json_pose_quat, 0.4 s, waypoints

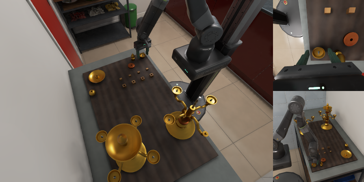R 372 -200 901, -1 0 -100, 99 10 -1, 64. Base. Camera 686 476 1581, -18 -51 -84, -92 40 -4
{"arm": {"position": [0.372, -0.200, 0.901], "rotation": [0.001, -0.671, -0.742, 0.002], "gripper": 0.064}, "base": [0.000, 0.000, 0.000]}

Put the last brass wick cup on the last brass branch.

{"arm": {"position": [0.373, -0.200, 0.901], "gripper": 0.032}, "base": [0.000, 0.000, -0.001]}
